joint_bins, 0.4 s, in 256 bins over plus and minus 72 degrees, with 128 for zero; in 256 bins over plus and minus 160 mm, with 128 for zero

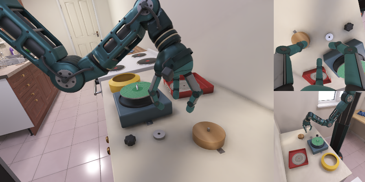R joints 40 23 101 -31 -97 -139, 382 -332 1035, 0 1 -100, 6 100 1, 66, tips 0 -47 152, 34 19 153, -33 19 152. Torso joints 813. Base. Camera 82 -537 1263, 57 69 -45, 71 -69 -15

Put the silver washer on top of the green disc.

135 135 102 120 134 154 77 128 134 126 120 124 126 136 123 126 128 128 128 128
